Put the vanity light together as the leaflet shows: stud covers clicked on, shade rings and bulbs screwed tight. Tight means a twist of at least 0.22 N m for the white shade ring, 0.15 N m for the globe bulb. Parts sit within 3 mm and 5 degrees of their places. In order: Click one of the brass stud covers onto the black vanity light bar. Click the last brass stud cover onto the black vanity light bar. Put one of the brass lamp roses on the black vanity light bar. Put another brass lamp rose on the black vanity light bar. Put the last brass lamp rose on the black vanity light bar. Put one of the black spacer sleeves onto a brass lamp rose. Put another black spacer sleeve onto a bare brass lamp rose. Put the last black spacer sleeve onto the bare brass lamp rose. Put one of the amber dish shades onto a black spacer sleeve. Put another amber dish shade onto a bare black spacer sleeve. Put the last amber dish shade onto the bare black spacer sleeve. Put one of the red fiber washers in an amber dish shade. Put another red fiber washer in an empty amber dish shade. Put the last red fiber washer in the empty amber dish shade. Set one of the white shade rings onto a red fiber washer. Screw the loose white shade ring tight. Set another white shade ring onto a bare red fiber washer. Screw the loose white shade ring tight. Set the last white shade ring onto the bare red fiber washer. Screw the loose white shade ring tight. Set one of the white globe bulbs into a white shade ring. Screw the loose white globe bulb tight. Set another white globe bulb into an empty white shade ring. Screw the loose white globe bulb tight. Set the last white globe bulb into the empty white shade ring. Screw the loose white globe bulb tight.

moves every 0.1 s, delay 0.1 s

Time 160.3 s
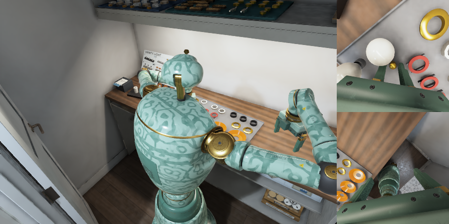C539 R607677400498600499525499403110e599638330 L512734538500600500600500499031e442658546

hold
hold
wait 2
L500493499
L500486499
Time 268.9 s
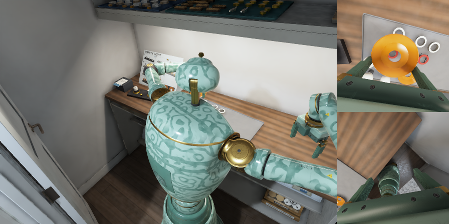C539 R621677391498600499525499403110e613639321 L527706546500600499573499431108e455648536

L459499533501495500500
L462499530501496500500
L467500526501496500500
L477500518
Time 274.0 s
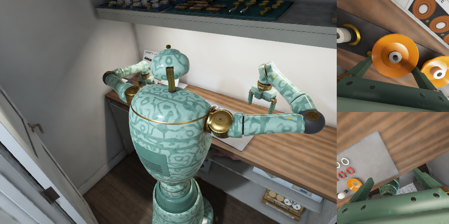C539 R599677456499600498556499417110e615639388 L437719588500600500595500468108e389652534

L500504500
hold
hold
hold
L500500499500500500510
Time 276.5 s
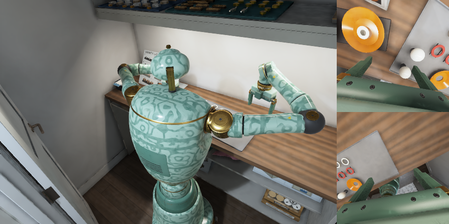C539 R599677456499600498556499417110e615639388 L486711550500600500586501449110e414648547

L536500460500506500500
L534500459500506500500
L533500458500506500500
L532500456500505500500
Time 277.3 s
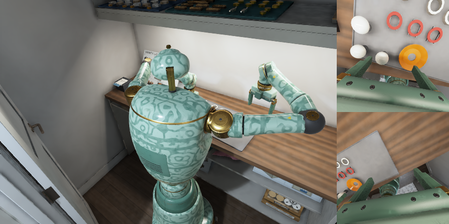C539 R599677456499600498556499417110e615639388 L514712516500600500577500436110e454644550

L522520469500504499500
L514522480500503499500
L506520491
L501514499
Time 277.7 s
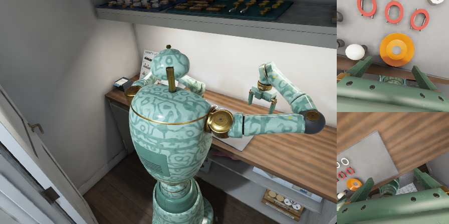C539 R599677456499600498556499417110e615639388 L526720499499600501573501431110e471648544

L499507501
L499502500
hold
L500500500
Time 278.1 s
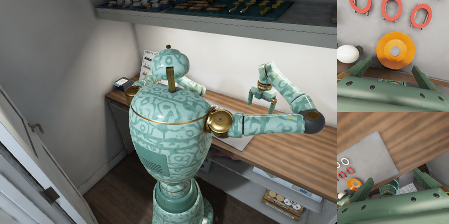C539 R599677456499600498556499417110e615639388 L526724499500600500572500431110e471651544

hold
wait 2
L500504499e500507500
L500509499
L500515499
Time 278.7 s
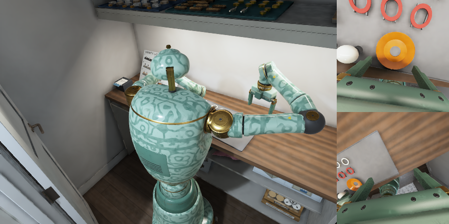C539 R599677456499600498556499417110e615639388 L526724499500600500572500431110e471653544

L501519499
L502515501
L503508503
L502503503
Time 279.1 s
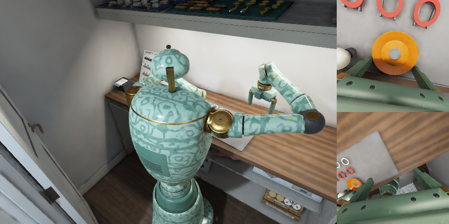C539 R599677456499600498556499417110e615639388 L527731499500600500572500431110e472658544

L502501502
hold
hold
L500499499500500500490
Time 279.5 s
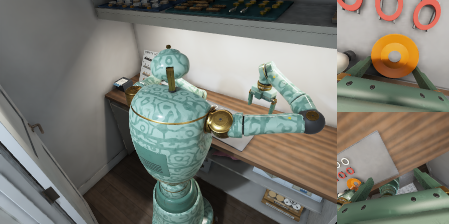C539 R599677456499600498556499417110e615639388 L528732500500600500572500431110e472659544

hold
L499499500500500500492
hold
hold
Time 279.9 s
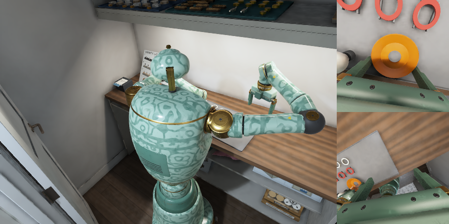C539 R599677456499600498556499417110e615639388 L527732500500600500572500431108e472659544

L500500500500500500490
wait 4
L500499499
hold
hold
hold
L499494500
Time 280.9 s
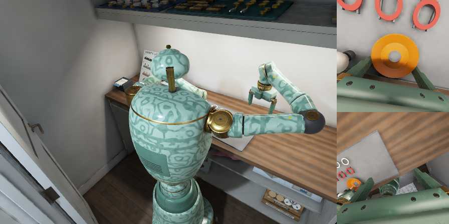C539 R599677456499600498556499417110e615639388 L528732500500600500572500431108e472659544

L499486500
L500475500
L499468500
L497465502500499500500
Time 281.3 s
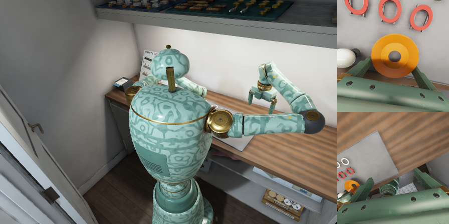C539 R599677456499600498556499417110e615639388 L528725500500600500572500431108e472654544

L494466507500498500500e489477504
L486472517500497500500e476483509
L478479527499497500500
L472486534499497501500
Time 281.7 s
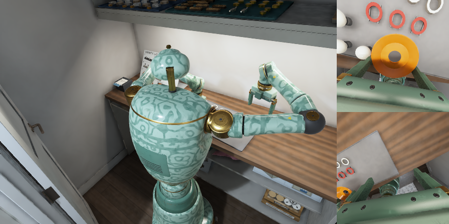C539 R599677456499600498556499417110e615639388 L525713504501600500574500433108e466644546

L470490537500496501500
L469494539500495500500
L468497541500495500500
L466498542500495500500
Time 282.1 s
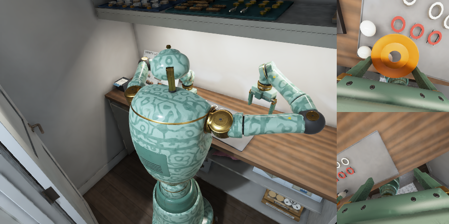C539 R599677456499600498556499417110e615639388 L511708522501600500578499438108e447642551

L465499542500495501500
L465500541500495501500
L464500541501495500500
L462500540501495500500
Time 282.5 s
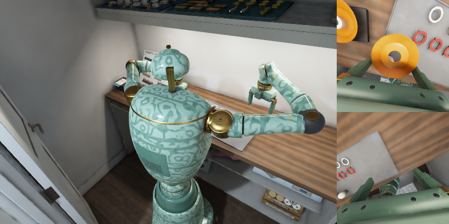C539 R599677456499600498556499417110e615639388 L496708540500600499583500444108e426644550

L461500539500495500500
L461500537500494500500
L460500537500494500500
L459499536500495501500
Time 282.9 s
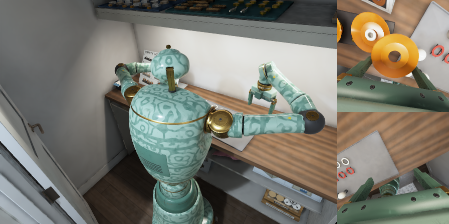C539 R599677456499600498556499417110e615639388 L479708557501600500587499451108e408646545

L458499535501495501500
L457500534501494500500
L457500533500494500500
L456500532500494500500
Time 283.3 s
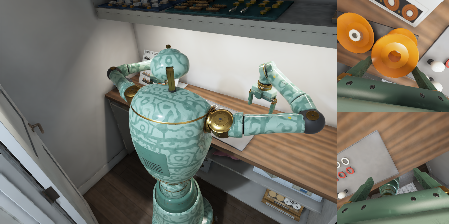C539 R599677456499600498556499417110e615639388 L460708572500600500591499458108e396648539

L455499531501495500500
L454499530501495500500
L454500530501495500500
L454500529501495500500
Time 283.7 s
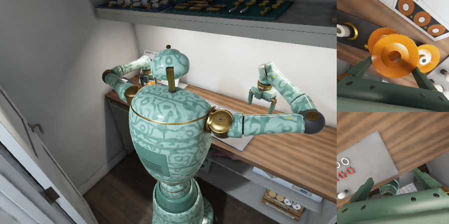C539 R599677456499600498556499417110e615639388 L440708585501600499594499465108e389650534

L453499528501495500500
L453499527501495501500
L453500527501496501500
L458503526501496500500
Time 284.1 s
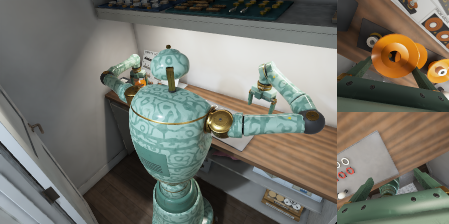C539 R599677456499600498556499417110e615639388 L420708597500600500596500472108e387651532

L464506522501497500500
L478509514501498501500
L490510507
L497507503
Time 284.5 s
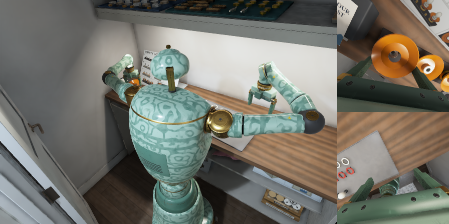C539 R599677456499600498556499417110e615639388 L406711604500600500597500476108e389651533

L500503501
L501501500
hold
hold
hold
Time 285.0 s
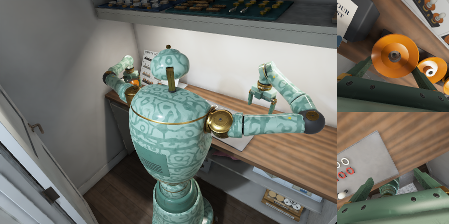C539 R599677456499600498556499417110e615639388 L406713605500600500597500475108e389652534

hold
L499504498
L499508496
L499510496
L499511498
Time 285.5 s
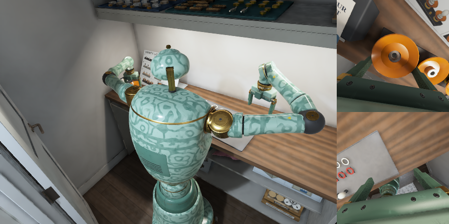C539 R599677456499600498556499417110e615639388 L406715604500600500597500475108e389652533

L499513500
L500514500
L500510500500499500500
L500504499
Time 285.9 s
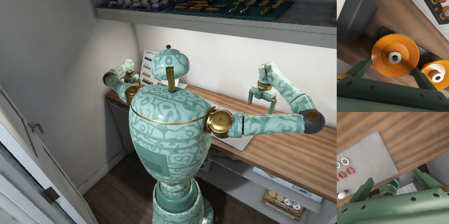C539 R599677456499600498556499417110e615639388 L406720604500600500597500475108e389654534

L500501499
hold
hold
L500499500
L500499500500500500510
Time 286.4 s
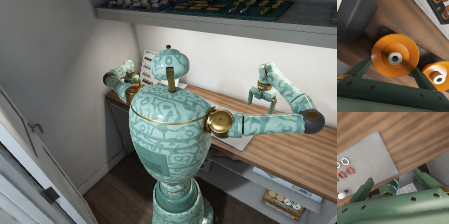C539 R599677456499600498556499417110e615639388 L406722604500600500597500476108e389654534

hold
L500499499
L499499497
L499498495
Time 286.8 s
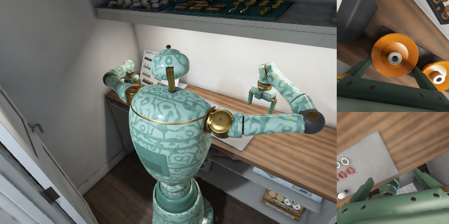C539 R599677456499600498556499417110e615639388 L406721604500600500597500476110e389654534

L499493496
L500487498
L506481496500501500500
L515478491499502500460
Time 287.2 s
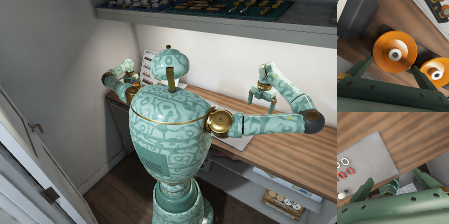C539 R599677456499600498556499417110e615639388 L406718602500600500597500476110e388653532

L528482484499503500460
L538490478500504500474
L545495474500505500500e497495498
L548498472499505500500
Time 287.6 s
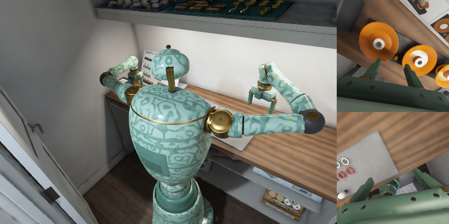C539 R599677456499600498556499417110e615639388 L419711595500600501596501471063e385652530

L550499472499505500500
L551500472499505500500
L550500472499506499500
L550500471499506499500
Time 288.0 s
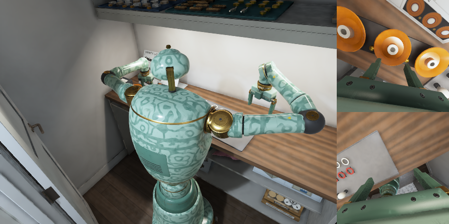C539 R599677456499600498556499417110e615639388 L440711584499600501593501464063e388651532

L550500471500506500500
L550500472500506500500
L550500472499506500500
L549500472499506500500e532495518
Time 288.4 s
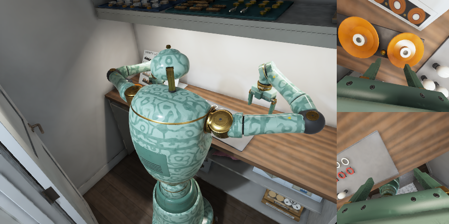C539 R599677456499600498556499417110e615639388 L459711573499600501590501457063e395651538

L549500472500506500500e533494517
L549499473500506499500e537495516
L549500473499506500500
L550499473500506500500
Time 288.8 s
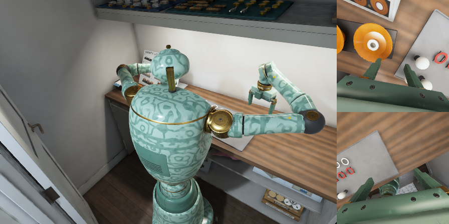C539 R599677456499600498556499417110e615639388 L484711560500600500585501448063e410649546

L549500472500506500500
L549499473500506499500
L549500473500506499500
L549501473500506499500
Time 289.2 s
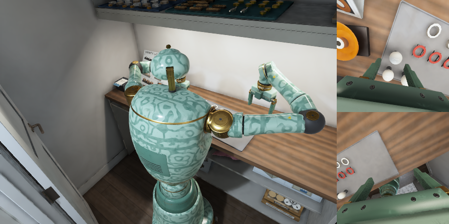C539 R599677456499600498556499417110e615639388 L505711549499600500580501441063e430647551

L550503473500505500500
L549505474500505500500
L549509474500505499500
L548513475501505499500
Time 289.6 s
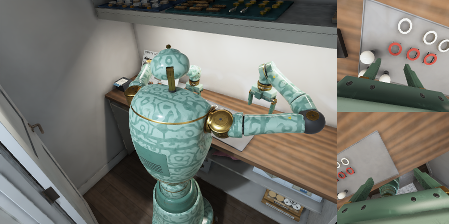C539 R599677456499600498556499417110e615638388 L527713537499600500576501435063e453647550

L541520479501504499500
L532525483500504499500
L518523491
L506518497
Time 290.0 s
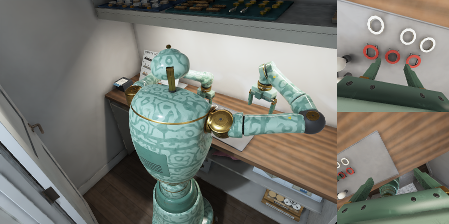C539 R599677456499600498556499417110e615639388 L543722528499600500571501430063e472653544

L501511500500501499500
L500505501
hold
hold
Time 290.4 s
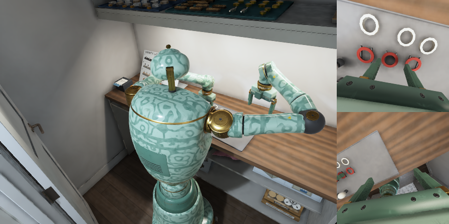C539 R599677456499600498556499417110e615639388 L544726528499600500571500429063e474657543

hold
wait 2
L497505501500500500497
L494510502500500500497
L494513503
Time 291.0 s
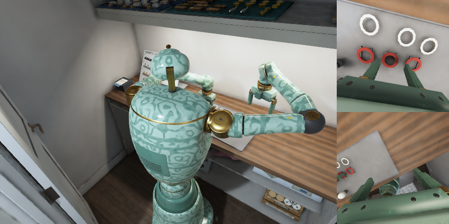C539 R599677456499600498556499417110e615639388 L543727528500600500571500429060e473657543

L496513502
L498510500
L499505500
hold
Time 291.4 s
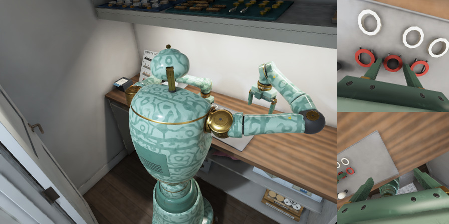C539 R599677456499600498556499417110e615639388 L541732529500600500571500429060e472661543

hold
L500499499500500499487
hold
hold
